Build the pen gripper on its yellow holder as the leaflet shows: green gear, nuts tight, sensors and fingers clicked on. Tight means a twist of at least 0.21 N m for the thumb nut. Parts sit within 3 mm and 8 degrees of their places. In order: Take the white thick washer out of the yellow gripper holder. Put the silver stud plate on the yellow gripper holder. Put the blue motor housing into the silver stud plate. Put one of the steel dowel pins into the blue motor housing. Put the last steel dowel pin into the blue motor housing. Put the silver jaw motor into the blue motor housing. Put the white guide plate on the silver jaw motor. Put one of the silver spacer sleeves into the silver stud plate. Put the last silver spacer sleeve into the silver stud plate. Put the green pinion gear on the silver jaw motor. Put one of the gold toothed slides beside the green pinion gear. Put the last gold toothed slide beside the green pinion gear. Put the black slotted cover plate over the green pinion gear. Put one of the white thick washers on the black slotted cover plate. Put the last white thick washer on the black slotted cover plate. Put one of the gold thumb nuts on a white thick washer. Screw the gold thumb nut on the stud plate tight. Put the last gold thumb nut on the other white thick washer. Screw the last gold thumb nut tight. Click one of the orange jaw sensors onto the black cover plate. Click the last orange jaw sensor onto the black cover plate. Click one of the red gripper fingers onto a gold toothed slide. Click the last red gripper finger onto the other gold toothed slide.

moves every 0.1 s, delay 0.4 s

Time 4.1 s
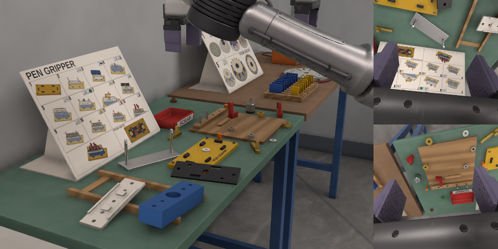C519 R590547607500600500452500412094e664516639 L499549539500600500452500412094e515517460

hold
B500499505
B500496519
B500492536
B500488552
B499486562
B498485566
B498486564
B498488555
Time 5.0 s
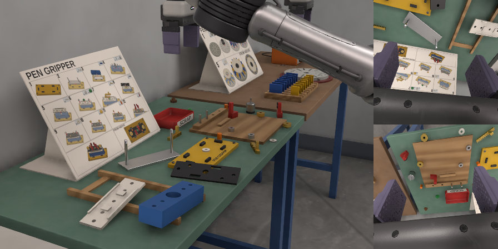C519 R583547606500600500458500409094e657516641 L498549531500600500458500409094e518517455

B498491541
B499495523
hold
hold
hold
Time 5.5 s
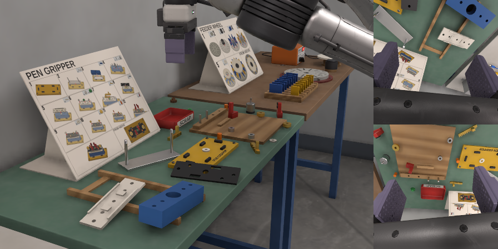C519 R564547597500600500480500402094e625516649 L498549504500600500480500402094e537517434

hold
hold
R495507497500500500460
R489517492500499500460
R481528487500498500460
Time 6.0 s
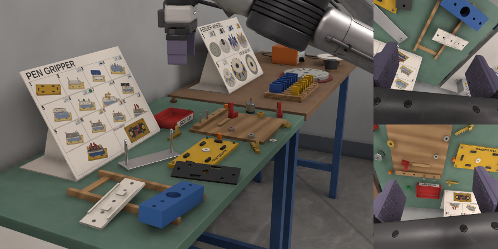C519 R563547596500600500482500402094e624516649 L498549503500600500482500402094e538517433

R475536483500498500460
R471542481500498500460e467501488
R470544480500498500461e465501486
R470544479500498501500
R470544479500498501500
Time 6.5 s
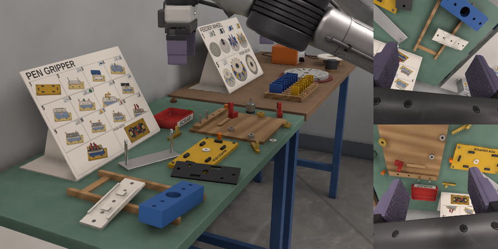C519 R557556592500600500483500401077e619516648 L498549503500600500482500402094e538517433

R470544479500498501500
R470544480500498500500
R470544480499498500500e462515478
R469544480499498501500e464516477
R469544480500498501500e464519475
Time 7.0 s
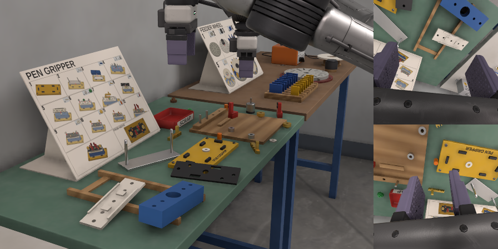C519 R542579582501600501487501401034e600519641 L498549503500600500482500402094e538517433

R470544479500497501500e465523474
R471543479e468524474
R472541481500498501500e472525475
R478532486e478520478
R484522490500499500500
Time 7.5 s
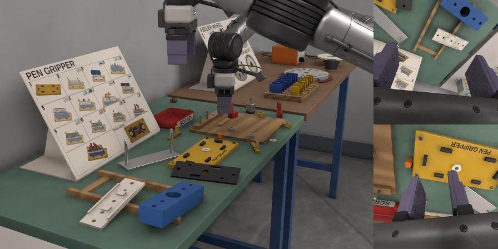C519 R525604570501600500491500400034e576530627 L498549503500600500482500402094e538517433

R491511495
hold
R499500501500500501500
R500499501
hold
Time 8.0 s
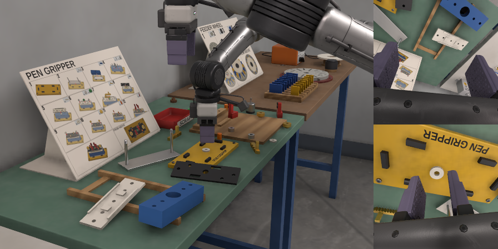C519 R515619564501600500494500400034e567538618 L498549503500600500482500402094e538517433

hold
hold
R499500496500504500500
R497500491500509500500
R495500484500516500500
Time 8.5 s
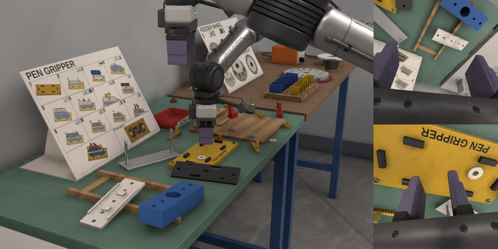C519 R514619564500600500494500400034e566539617 L498549503500600500482500402094e538517433

R493500480500522500500
R492500477500525500500
R492500477500525500500e489497478
R494500482500520500500
R496500488500513501500
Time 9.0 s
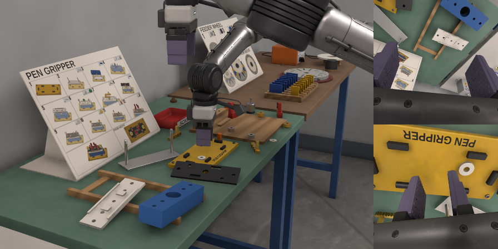C519 R513619559500600500477500403034e565539615 L498549503500600500482500402094e538517433

R499501495500506500500
R500500499500502500500
R500500500
hold
R500501500
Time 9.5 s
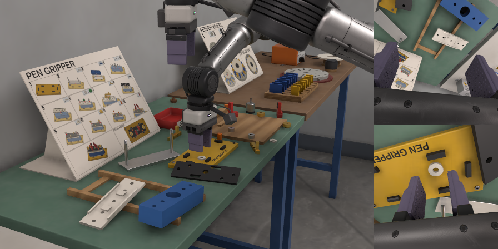C519 R510619550500600500445500416034e560538605 L498549503500600500482500402094e538517433

R500509500
R500516500
R500517500
R500512500
R500507500
hold
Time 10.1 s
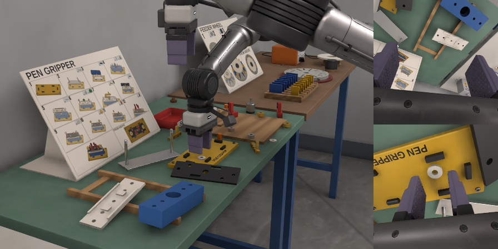C519 R510621550500600500445500417034e559539605 L498549503500600500482500402094e538517433

hold
R500500500500500500483
hold
hold
hold
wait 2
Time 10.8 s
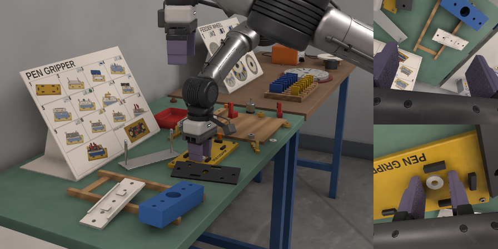C519 R510626550500600500445500417034e558543604 L498549503500600500482500402094e538517433

R500498500
R500492500500500500495
R501486499
R506484497499499500500
R513486494e504486503
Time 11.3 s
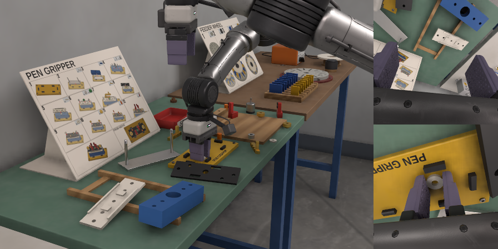C519 R510626550500600500445500417021e558543604 L498549503500600500482500402094e538517433

R525493488500497500500
R535501483501495500500
R540507481500495500500
R538510482500496500500e499496496
R524516489500497499500e497502494
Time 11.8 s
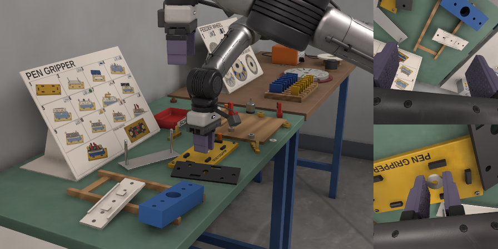C519 R513619548500600499446499416021e560539606 L498549503500600500482500402094e538517433

R509520495
R501517499
R499511500
hold
hold
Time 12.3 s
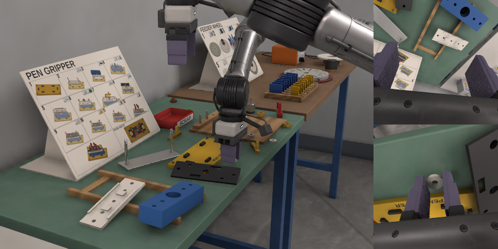C519 R530626540500600500452500412021e559537604 L498549503500600500482500402094e538517433

R500500500
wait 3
R500500500500500500510 L500501499
R500500500500500500507 L498508495
R500499500 L495518490
R500491500 L491531484
R500481500 L488541479
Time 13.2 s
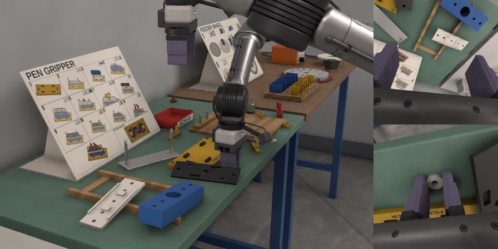C519 R530629540500600500452500412021e559539603 L498549503500600500482500402094e538517433

R497473501500498500500 L487546475e498521479
R491471502500495500500 L486548474
R479476505500487500500 L486548473
R466482508500479500536 L486549473
R456485511500474500500e497505496 L487547475
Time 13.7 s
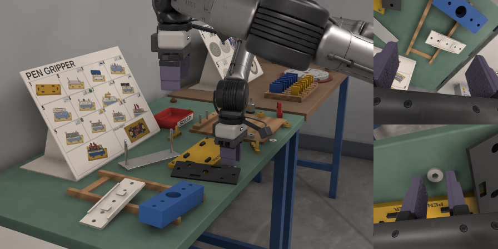C519 R529622540500600500453500412028e560536605 L493566494500600500482500402094e536526425

R451484512500471500500e495506492 L487544476
R448482513500469501500e493508489 L489535481
R448482513500468501500e492510486 L493524487
R448483513500468500500e490512480 L497512493
R449485513500469500500e488514474 L499505497
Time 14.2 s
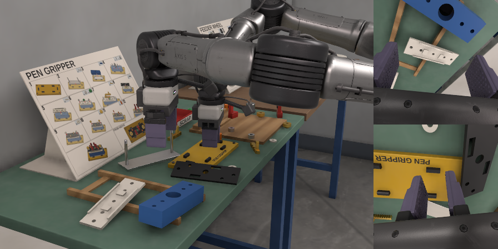C519 R511611545500600500488500401030e560536604 L486591481500600500482500402094e536539416

R451494512500471501500e487517469
R456506510501474501500
R472526506501482501500
R487542502501491501500
R496541501
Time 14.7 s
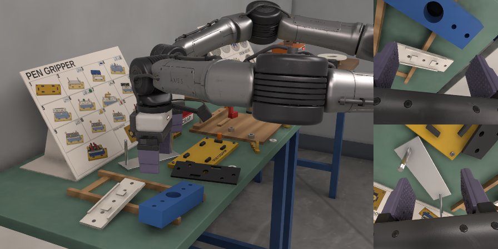C519 R485604552501600499543499410064e554543593 L484597477500600500482500402094e536543415

R499530500
R499515500500500501500
hold
hold
hold
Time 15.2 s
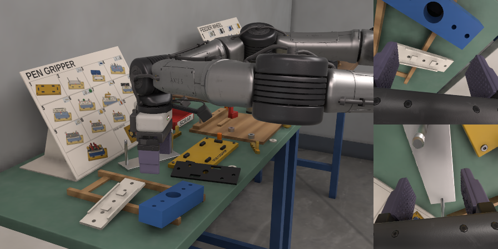C519 R477618554500600500557500418064e551555584 L484597477500600500482500402094e536542415

R500506500
R500512500
R501516500
R501517500
R500513500
R500508500
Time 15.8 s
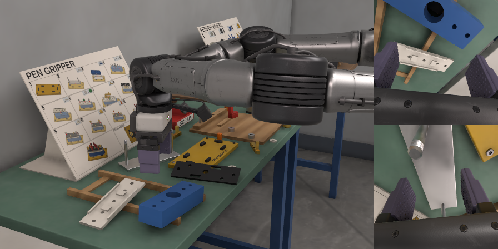C519 R477621554500600500557500418064e551557584 L484597477500600500482500402094e536542415

R500503500
R500501500
hold
R500500500500500500483
hold
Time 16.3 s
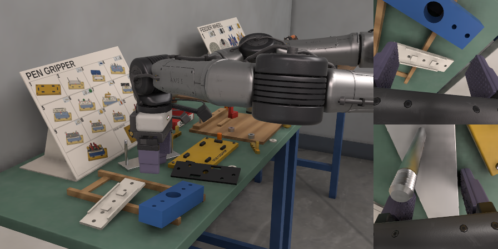C519 R477629554500600500557500418064e551562583 L484597477500600500482500402094e536542415

hold
hold
hold
hold
R500496500
R500489500e498490500
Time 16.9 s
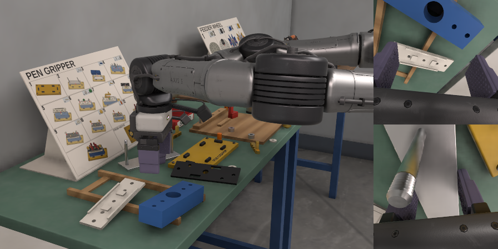C519 R477629554500600500557500418056e551562583 L484597477500600500482500402094e536542415

R500480500
R501475500500499500500
R508477502500497500500
R519485505500493500500
R531492508500489500500
R541497510500486499500e515483544
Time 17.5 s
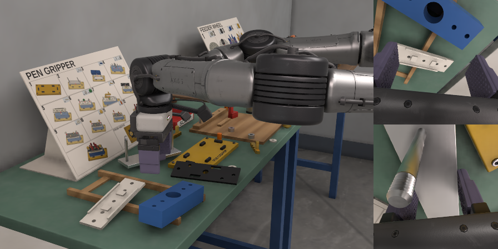C519 R477625554500600500558500418056e551559583 L484597477500600500482500402094e536542415

R547500511500484499500e518483544
R550501512500482500500e520485543
R549502511499483499500e520489538
R544501510499485499500e518491531
R533503507500488499500
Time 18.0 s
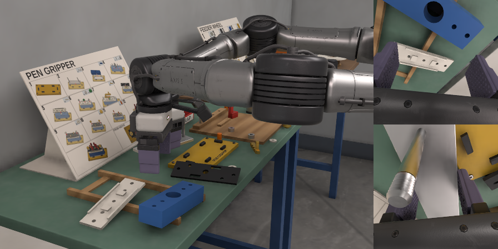C519 R489618557500600500569501427056e555550599 L484597477500600500482500402094e536542415

R520508504500492500500
R509510502
hold
R500501500
hold
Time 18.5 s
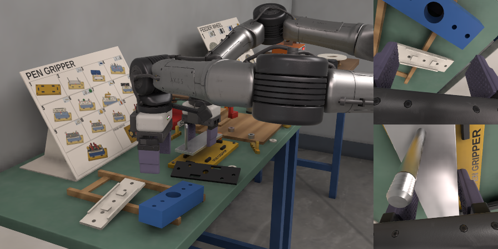C519 R513620562500600500587500450056e566545618 L484597477500600500482500402094e536542415

hold
R500499500
hold
R500500500500499500500
R500503500
R500505500
R500505500499500501500
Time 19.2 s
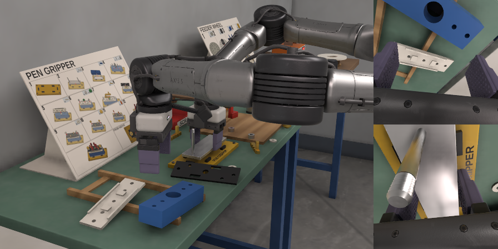C519 R515622562500600500588500452056e566546618 L484597477500600500482500402094e536542415

R500504500
R500505500
R500504500
R500502500
hold
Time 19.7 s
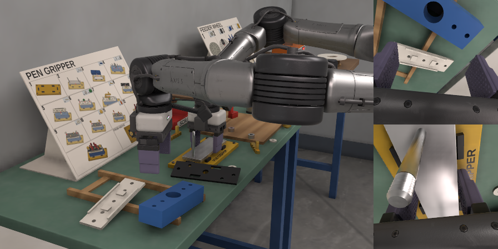C519 R515625562499600499588500452056e566547619 L484597477500600500482500402094e536542415

hold
R500501500500500500510
R500501500500500500506
hold
R500500500
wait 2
